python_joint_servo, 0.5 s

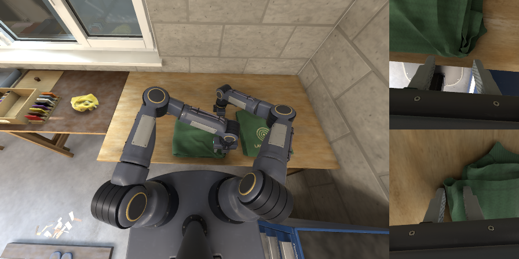R joints 31 88 59 68 -87 79 -49, 558 -186 779, -13 1 -99, -99 7 13, 26. L joints -14 90 54 95 -86 74 102, 305 -161 852, 0 1 -100, -7 -100 -1, 55. Torso joints 583. Base. Head -2 61. Camera 39 -4 1579, 48 -2 -88, -4 -100 0
right.servo_j([0.550, 1.528, 1.028, 1.179, -1.525, 1.387, -0.854])
right.gripper.move(0.026)
left.servo_j([-0.242, 1.564, 0.951, 1.655, -1.502, 1.291, 1.787])
left.gripper.move(0.055)
torso.move(0.583)
base.move(0.000, 0.000, 0.000)
head.move(-0.042, 1.064)

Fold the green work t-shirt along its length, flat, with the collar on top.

right.servo_j([0.554, 1.523, 1.023, 1.198, -1.528, 1.384, -0.841])
right.gripper.move(0.020)
head.move(-0.044, 1.063)
